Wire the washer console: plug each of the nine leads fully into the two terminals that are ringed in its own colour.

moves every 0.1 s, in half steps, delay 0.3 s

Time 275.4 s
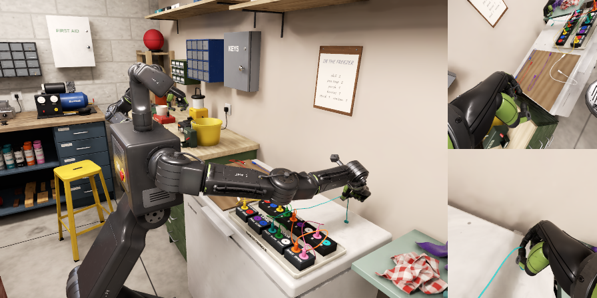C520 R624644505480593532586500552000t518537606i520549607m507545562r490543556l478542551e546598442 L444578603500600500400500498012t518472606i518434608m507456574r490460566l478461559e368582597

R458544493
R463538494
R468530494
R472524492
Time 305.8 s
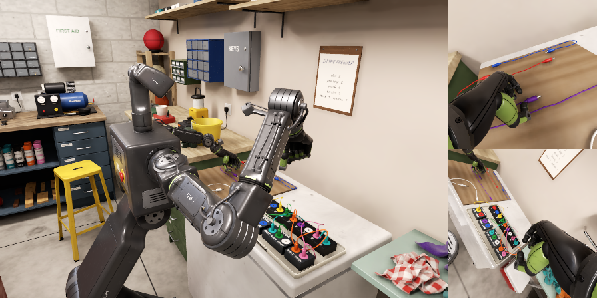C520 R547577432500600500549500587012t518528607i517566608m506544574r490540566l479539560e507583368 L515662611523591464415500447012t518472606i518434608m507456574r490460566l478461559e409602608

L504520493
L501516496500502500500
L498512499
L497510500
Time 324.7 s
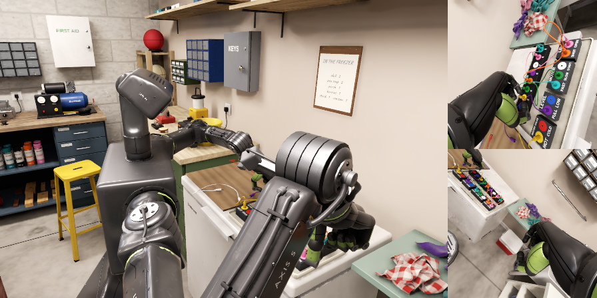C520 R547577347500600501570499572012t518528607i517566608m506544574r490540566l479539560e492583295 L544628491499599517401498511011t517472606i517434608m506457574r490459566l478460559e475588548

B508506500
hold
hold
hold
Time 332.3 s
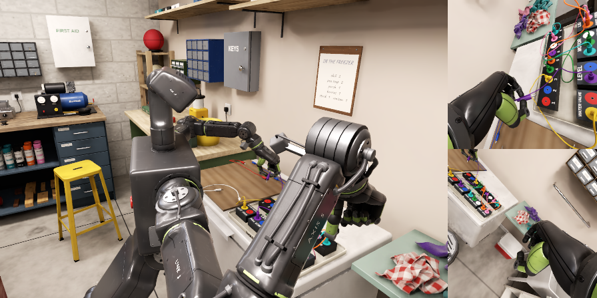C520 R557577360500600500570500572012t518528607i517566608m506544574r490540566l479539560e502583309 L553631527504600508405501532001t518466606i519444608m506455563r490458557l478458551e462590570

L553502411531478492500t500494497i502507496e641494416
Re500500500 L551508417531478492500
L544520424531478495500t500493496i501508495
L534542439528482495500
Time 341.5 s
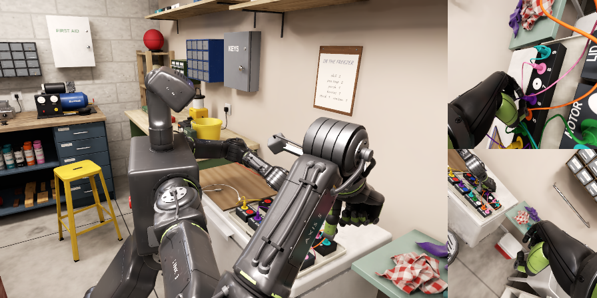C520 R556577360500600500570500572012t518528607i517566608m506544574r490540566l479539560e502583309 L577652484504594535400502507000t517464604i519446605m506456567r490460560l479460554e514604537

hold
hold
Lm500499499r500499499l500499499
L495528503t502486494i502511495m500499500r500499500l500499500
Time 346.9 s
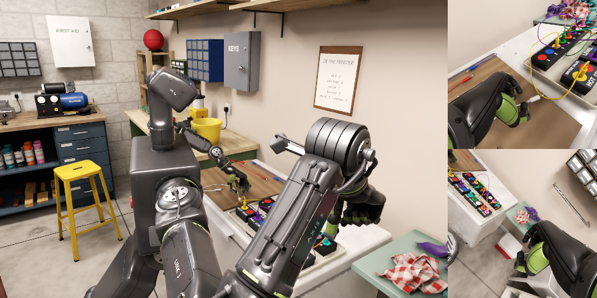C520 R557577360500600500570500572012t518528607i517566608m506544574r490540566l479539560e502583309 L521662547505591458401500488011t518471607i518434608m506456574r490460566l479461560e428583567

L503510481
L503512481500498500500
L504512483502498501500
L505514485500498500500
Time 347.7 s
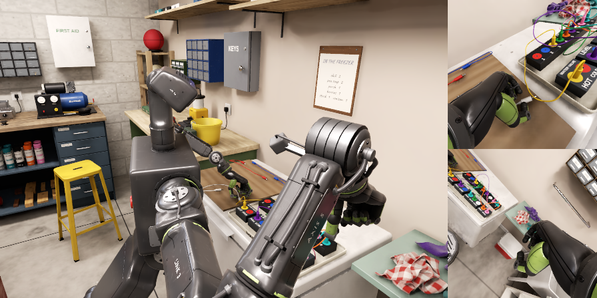C520 R557577360500600500570500572012t518528607i517566608m506544574r490540566l479539560e502583309 L522666541506590458401500486011t518471607i518434608m506456574r490460566l479461560e430585568

hold
hold
hold
hold
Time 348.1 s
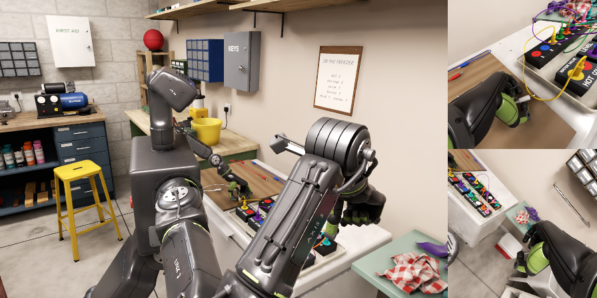C520 R557577360500600500570500572012t518528607i517566608m506544574r490540566l479539560e502583309 L522668541507591458401500485011t518471606i518434608m506456574r490460566l479461560e431586568

Lt499501500
hold
hold
hold
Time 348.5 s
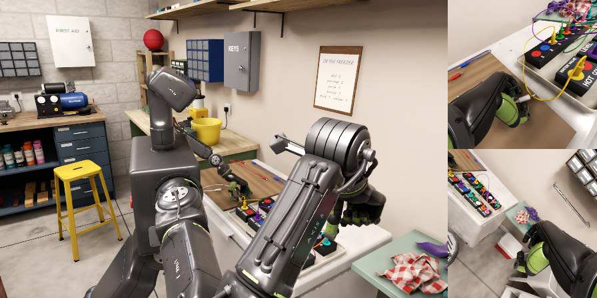C520 R557577360500600500570500572012t518528607i517566608m506544574r490540566l479539560e502583309 L522668541507591458401500485011t518471606i518434608m506456574r490460566l479461560e431586568

Li499500501
Lt499499501i500502501
L497500500t499496500i500505500
L494498500t500495500
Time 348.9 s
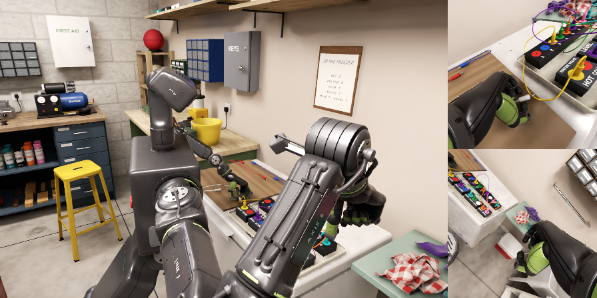C520 R557577360500600500570500572012t518528607i517566608m506544574r490540566l479539560e502583309 L522668541507591458401500485011t518472606i518435607m506456574r490460566l479461560e431586568

Li501505500
L499498502i500505500
L499498502t500498500i501505500
Lt500503500i501505500
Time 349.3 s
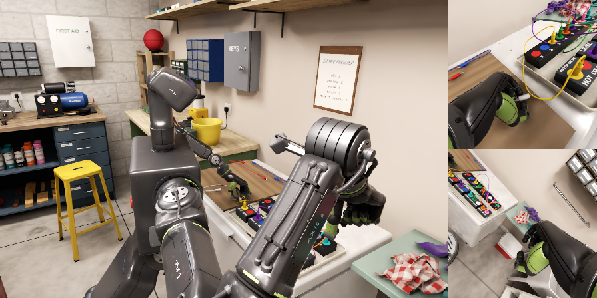C520 R557577360500600500570500572012t518528607i517566608m506544574r490540566l479539560e502583309 L522668541506591458401500485006t517468606i518439608m506456574r490460566l479461560e431585568

Lt500501499i500501499
Lt500497498i500502498m500500499r500500499l500500499
Lt501492497i501504497m500500497r500500497l500500497
Lt501492497i501506497
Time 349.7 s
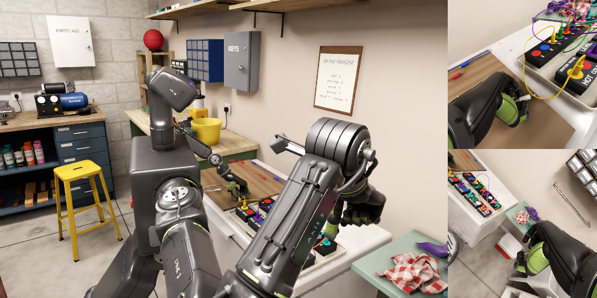C520 R557577360500600500570500572012t518528607i517566608m506544574r490540566l479539560e502583309 L522668541506591458401500485003t517468606i519444608m506456574r490460566l479461560e431585568

Li501507497m500500497r500500497l501500497
Lt501493497m500500497r500500497l501499498
L499498504m500500497l501499498
L498494511m500500497r500500497l500500498
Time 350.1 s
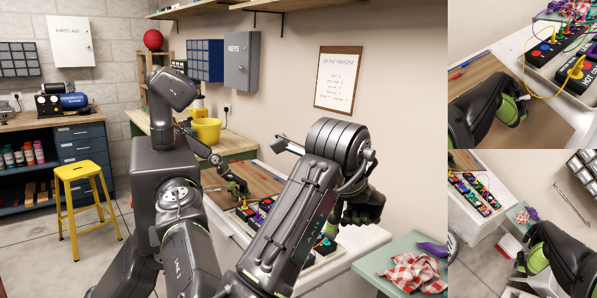C520 R557577360500600500570500572012t518528607i517566608m506544574r490540566l479539560e502583309 L522668541506591458401500485001t518466605i519444607m506456571r490460563l479461557e431585568

L497490519i502507497m500500497l500500498
L497484521m500500497r500500497l500500498
L498466514
L500444506i500508496m500500497r499499498l500499498
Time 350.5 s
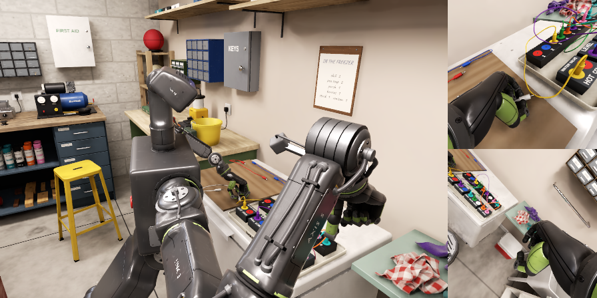C520 R557577360500600500570500572012t518528607i517566608m506544574r490540566l479539560e502583309 L521667543506591458401500485000t518465606i519444608m506456568r491460560l479460554e430585568

L507420492507502501500
L512402484514502502500e474484491
L518394476521502503500m500499499r500499499l500499499
L525394471526502504500
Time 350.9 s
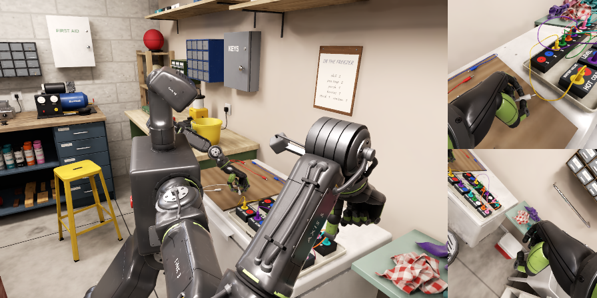C520 R557577361500600500570500572012t518528607i517566608m506544574r490540566l479539560e502583309 L521658545506591459401500485000t518465606i519444608m506456564r490460557l479460552e427582567

L531398464529504504500
L539406457530504502500r500498499
L551434444531504503500
L564464429531504503500e648554522
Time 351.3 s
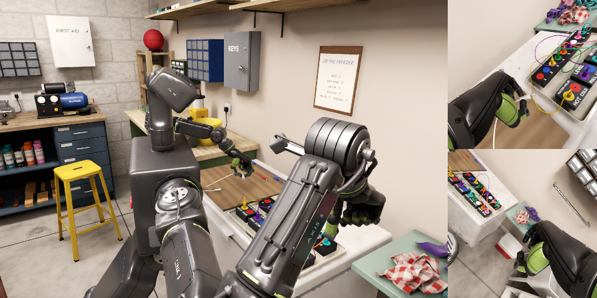C520 R557577360500600500570500572012t518528607i517566608m506544574r490540566l479539560e502583309 L525636540504597475401501487001t518466606i519444608m506455563r490459556l478458551e425580566

L574486421530502502500
L578496419530502502500
L576504415530504502500
L575506414528504501500
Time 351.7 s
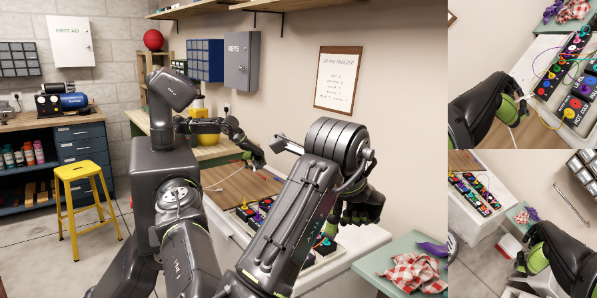C520 R557577360500600500570500572012t518528607i517566608m506544574r490540566l479539560e502583309 L537623528502600498400502491001t518466606i519444608m506455563r490457556l478458551e446589570

R497498500 L573508415528504501500
L572512417528504501500
L571518418530504499500e618494409
L571524418530504499500e602492406
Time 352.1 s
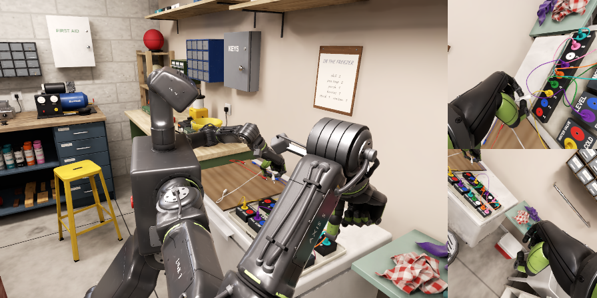C520 R557577360500600500570500572012t518528607i517566608m506544574r490540566l479539560e502583309 L555624510501598520400502493001t518466606i519444608m506455563r490457556l478458551e484597563

L568530421530504499500e589496400
L564540426530504499500e573504400
L551556441525504498500e552514413
L537570458520504499500e531526434
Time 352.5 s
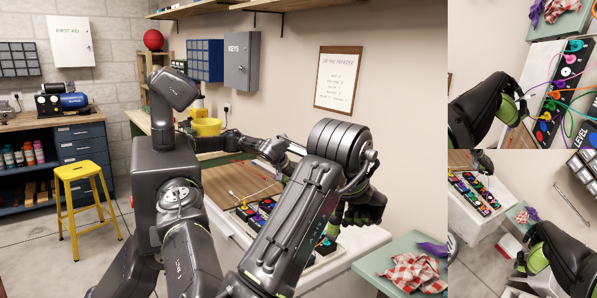C520 R557578360500600500570500572012t518528607i517566608m506544574r490540566l479539560e502583309 L571628493501591541400503496001t518466606i519444608m506455563r490457556l478458551e510597543

L521568476e514528459
L508556488503502500500
L503536497
L500520497
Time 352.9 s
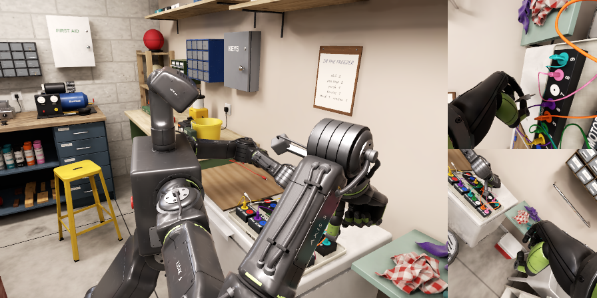C520 R557578360500600500570500572012t518528607i517566608m506544574r490540566l479539560e502583309 L582641481502582557400504498001t518466606i519445608m506455563r490457556l478458551e522599525

L498508499
hold
L499500502
hold
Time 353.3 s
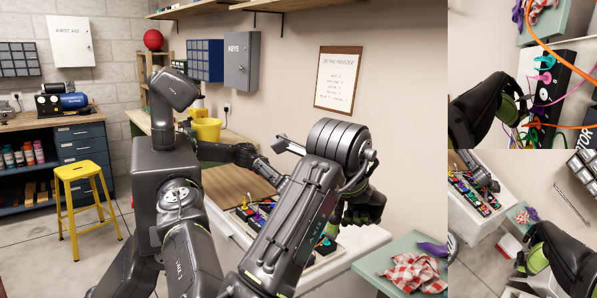C520 R557577360500600500570500572012t518528607i517566608m506544574r490540566l479539560e502583309 L583648480502582557400504499001t518466606i519445608m506455563r490457556l478458551e523603521

hold
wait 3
L495496503
hold
hold
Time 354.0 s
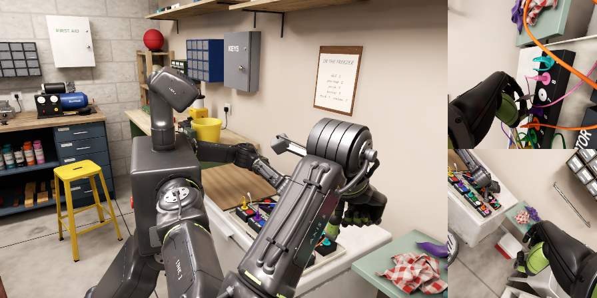C520 R557577360500600500570500572012t518528607i517566608m506544574r490540566l479539560e502583309 L583649480502582557400504499001t518466606i519445608m506455563r490457556l478458551e523604521

hold
L491504495
L485510490
L487512491
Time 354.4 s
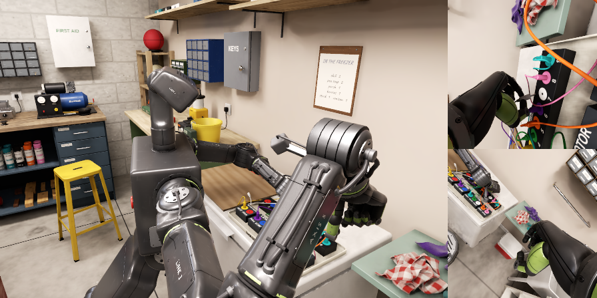C520 R557577360500600500570500572012t518528607i517566608m506544574r490540566l479539560e502583309 L583648480502582557400504499001t518466606i519445608m506455563r490457556l478458551e523604522

L494508498
L500506506
L502506510
L502508510
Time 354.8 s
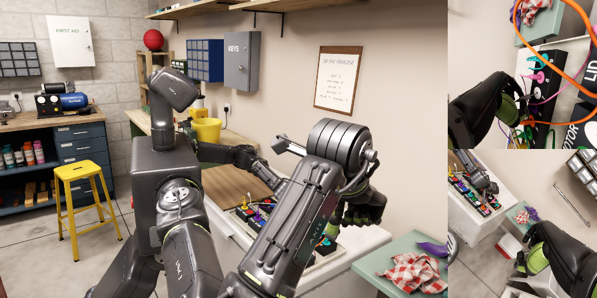C520 R557577360500600500570500572012t518528607i517566608m506544574r490540566l479539560e502583309 L581651478502582557400504499001t518466606i519445608m506455563r490457556l478458551e523605521

L502508507
L500504500
L500500494
L498498487
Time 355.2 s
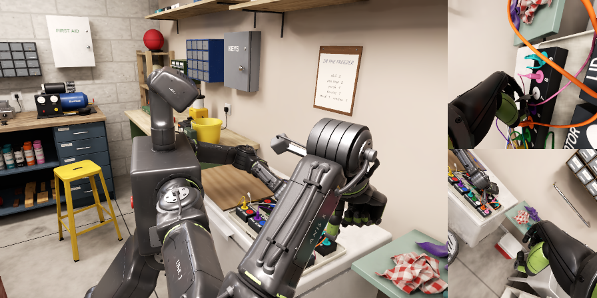C520 R557577360500600500570500572012t518528607i517566608m506544574r490540566l479539560e502583309 L582652480502582557400504499001t518465606i519444608m506455563r490457556l478458551e522606521

L495498485
L495496485
L496498483
L496500486
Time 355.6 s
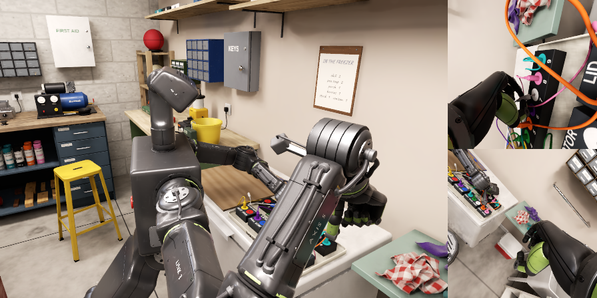C520 R557577360500600500570500572012t518528607i517566608m506544574r490540566l479539560e502583309 L582653478502582557400504499001t518466606i519444608m506455563r490457556l478458551e522606520

L497502492
Lt501493497i502508494
hold
hold
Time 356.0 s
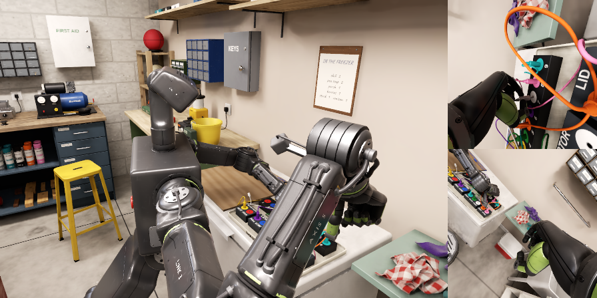C520 R557577360500600500570500572012t518528607i517566608m506544574r490540566l479539560e502583309 L582652475503582557400504499001t518466606i518444609m506455563r490457556l478458551e523607518

hold
hold
L497502497t501490496i502512493
L497504495t501489495i502513492
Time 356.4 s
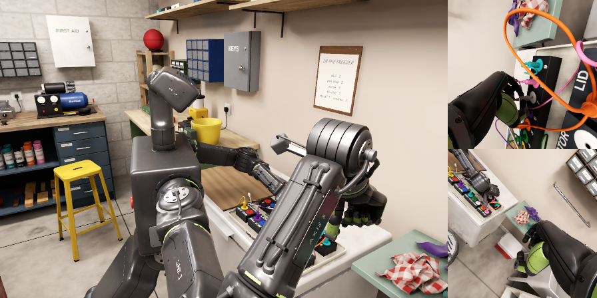C520 R557577360500600500570500572012t518528607i517566608m506544574r490540566l479539560e502583309 L582652475502582557400504499001t518465606i519444608m506455563r490457556l478458551e523607517

L497508495
L497510497t502487494
L496514499
L496516502
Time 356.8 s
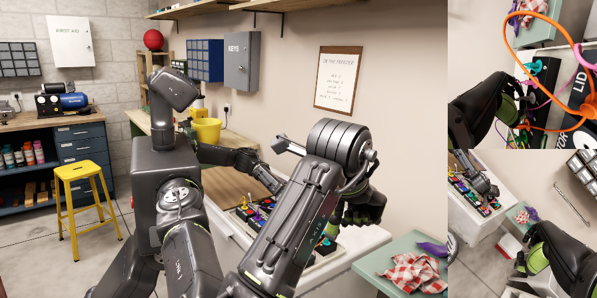C520 R557577360500600500570500572012t518528607i517566608m506544574r490540566l479539560e502583309 L582653474503582557400504499001t517465606i520444608m506455563r490457556l478458551e524607517

L496510502
hold
hold
hold
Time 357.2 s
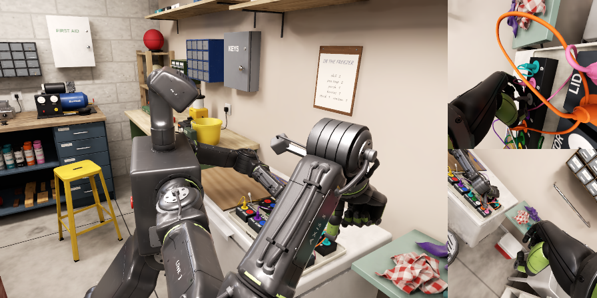C520 R557577360500600500570500572012t518528607i517566608m506544574r490540566l479539560e502583309 L582654474503582557400504499001t516465606i520444608m506455562r490457556l478458551e523608516

hold
L496502502t503488494i501513492m500500501
L497498500499500502500t502493497i500508495m500501504r500500503l501501503
L499490504487502502500t502500499i500499498m500501509r500503505l501502507
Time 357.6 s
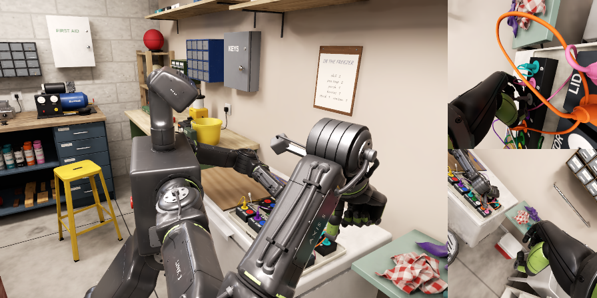C520 R557577360500600500570500572012t518528607i517566608m506544574r490540566l479539560e502583309 L582654474503582557400504499001t516465606i520443608m506455562r490457556l478458551e523608516

L499480510475506505500t501503500i499495499m500499508r500501506l500502505
L498472511469508505500i499494499m500500507r500501504e484490547
L498470511470506504500t500503501m500500507l500500502e482488545
L498480506480504501500t500501501i499499501m499500505r500500502
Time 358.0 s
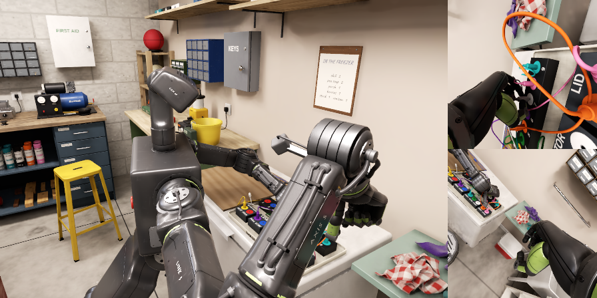C520 R557578360500600500570500572012t518528607i517566608m506544574r490540566l479539560e502583309 L582654474502586552400502500001t517465606i519443608m506456568r490459560l479460555e523608518

Lm500500502r500500502
Li500501500m500500499r500500502l500500502
L499498502r500500502
Lt500495500i501506500m500500499r500501502
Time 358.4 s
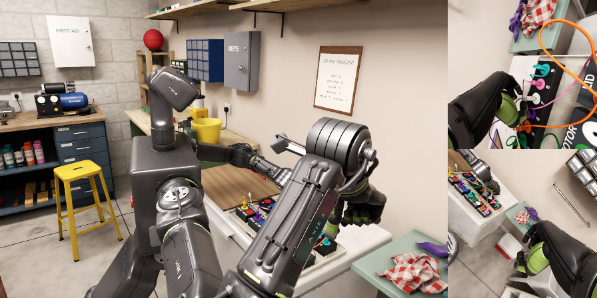C520 R557577360500600500570500572012t518528607i517566608m506544574r490540566l479539560e502582309 L582649475502593536400500504007t517468606i518437608m506456576r490459563l478460558e519606527

L499498502
L497500500
Li500506500
L497500500t500499500
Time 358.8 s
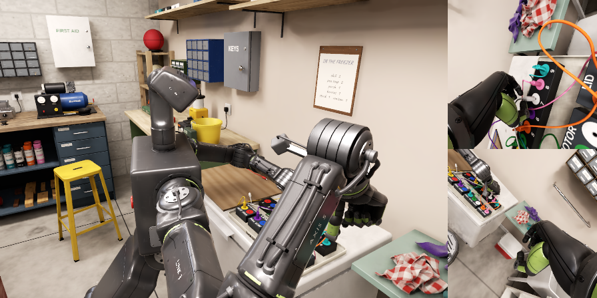C520 R557578360500600500570500572012t518528607i517566608m506544574r490540566l479539560e502582309 L582649475502593536400500504003t517466607i518441608m506456575r490459566l478461559e519606527

L497500500t500499500i500505499
L497504500t500502500i500502499
L497514500t501495497i501507496m500500498r500500499l501500499
L499522502t502490494i503511493m500500497r500500497l501500497
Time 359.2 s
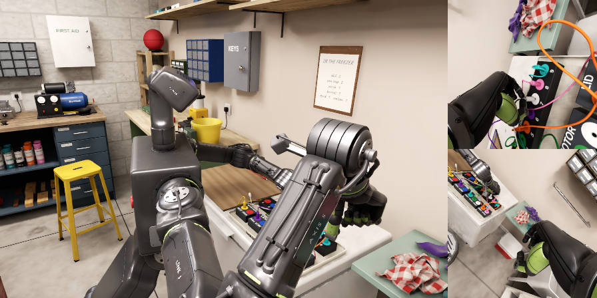C520 R557577360500600500570500572012t518528607i517566608m506544574r490540566l479539560e502582309 L582650475502593536400500504000t517463607i519446609m506456575r490460566l478460559e519607527

L497528503t502493496i502507496m500500497
L495534503t502493497m500500497r500500497
L493538505t502492497i502508496m500500497r500500497l500500498
L496534507m500500497
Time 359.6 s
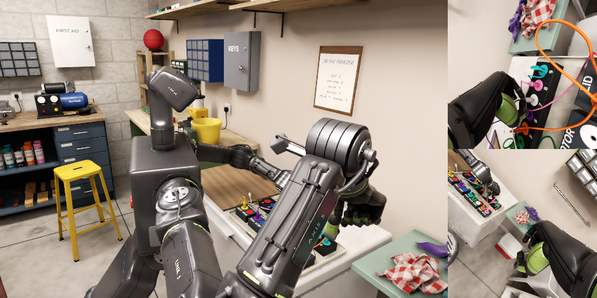C520 R557577360500600500570500572012t518528607i517566608m506544574r490540566l479539560e502582309 L583651474503593536400502504000t517465606i519447607m506456572r490460564l479460558e519607526

L496538507
L498540509500500506500t503491497i497508497m500500498r499499499l500499499
L499540510499500507500
L499538510498500509500
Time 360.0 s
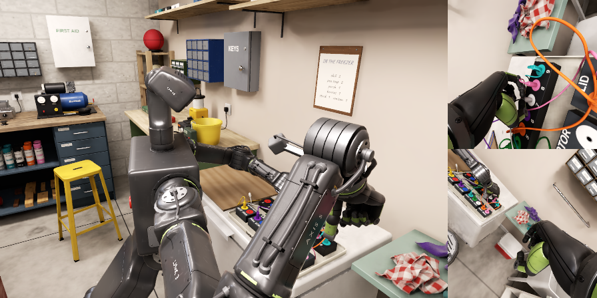C520 R556577360500600500570500572012t518528607i517566608m506544574r490540566l479539560e502582309 L582653474503594535400502504000t515464604i524448605m506456569r490460561l479460555e519609526

Lt506491499i499503502m500500499r500499498l500500499
Lm500500499
Lt506491499i499504501m500500498l500500498
Lt506490499r500499499
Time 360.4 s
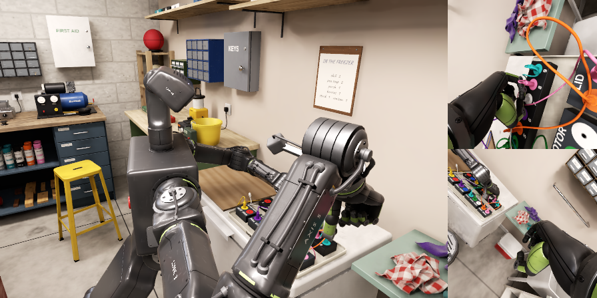C520 R556577360500600500570499572012t518528607i517566608m506544574r490540566l479539560e502582309 L581654473501594533400500505000t513462601i522454602m507456567r490459560l478459554e519610526

Lt506489498i500506499r500499499
Lt506491499i500505499
Lt506493501i500503501
Lt507496502i500500502m500500501r500500501l501500501
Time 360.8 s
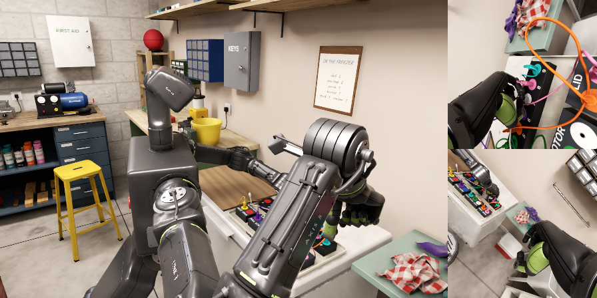C520 R556577360500600500570499572012t518528607i517566608m506544574r490540566l479539560e502582309 L581654473501594533400500505000t512462602i521454603m506456565r490458558l478459553e519610526

Lt506497503i499499503m500500503r500501502l501500502
L503520515t506498503i499497503m500500502
L503500515t506503504i498490504m500500505r500502503
L505476515t505508503i498483503m500500505r500501505l500500502
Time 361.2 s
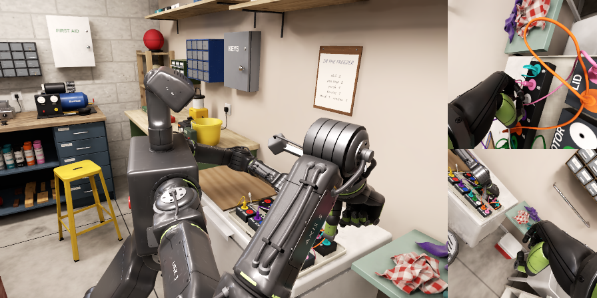C520 R556577360500600500570500572012t518528607i517566608m506544574r490540566l479539560e502582309 L581654473501594534400500505000t511462602i521455603m507456565r490458558l478459553e519610526

L504466514t504510504i497482503l501502504
L498474511i497484502m500500502r500500504
L495484503t501503500i499493501m500500502l500501503
L496490499t500501499i500499500m500500503
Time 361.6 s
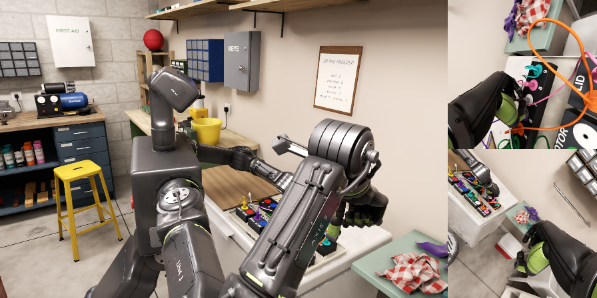C520 R558578360500600500570500572012t518528607i517566608m506544574r490540566l479539560e502582309 L582653473500594534400498505002t517467606i519443606m507456571r490460563l479460555e519609526

Lt500500499
hold
hold
hold
